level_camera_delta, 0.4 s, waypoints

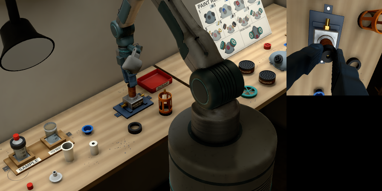R -111 1148 1627, 9 99 -14, 53 -17 -83, 22. Base. Camera 1279, -3 60 80, 100 6 0

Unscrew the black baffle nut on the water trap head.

R505500507501388499491 B500500500
